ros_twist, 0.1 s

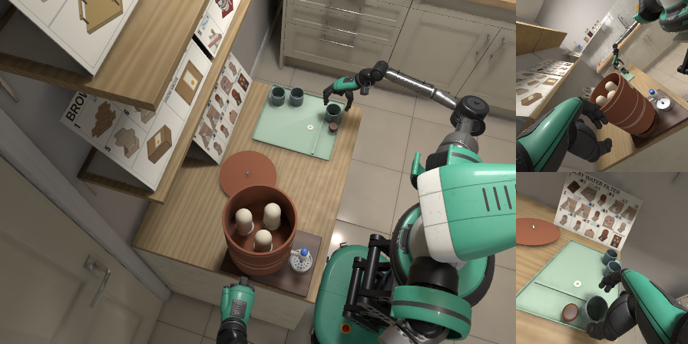R 379 -544 110, 3 26 -97, 99 -14 -1, 66, tips 15 7 125, 24 87 126, 6 87 125, -10 40 66, -22 39 60. L 485 298 389, 19 -25 -95, -4 97 -26, 24, tips 15 -27 124, 23 -67 125, 6 -66 125, -10 -40 66, -22 -40 59. Base. Camera 382 484 1556, 13 -42 -90, -96 -29 0

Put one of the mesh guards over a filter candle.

right_twist: {linear: {x: -0.006, y: -0.002, z: -0.076}, angular: {x: 0.03, y: 0.02, z: 0.01}}
right_gripper: {position: 0.066}
right_thumb: {thumb_x: 0.000, thumb_y: 0.000, thumb_z: 0.000}
right_index: {index_x: 0.000, index_y: 0.000, index_z: 0.000}
right_middle: {middle_x: 0.000, middle_y: 0.000, middle_z: 0.000}
right_ring: {ring_x: 0.000, ring_y: 0.000, ring_z: 0.000}
right_little: {little_x: 0.000, little_y: 0.000, little_z: 0.000}
left_twist: {linear: {x: 0.000, y: 0.000, z: 0.000}, angular: {x: 0.00, y: 0.00, z: 0.00}}
left_gripper: {position: 0.024}
left_thumb: {thumb_x: 0.000, thumb_y: 0.000, thumb_z: 0.000}
left_index: {index_x: 0.000, index_y: 0.000, index_z: 0.000}
left_middle: {middle_x: 0.000, middle_y: 0.000, middle_z: 0.000}
left_ring: {ring_x: 0.000, ring_y: 0.000, ring_z: 0.000}
left_little: {little_x: 0.000, little_y: 0.000, little_z: 0.000}
cmd_vel: {linear: {x: 0.000, y: 0.000}, angular: {z: 0.00}}
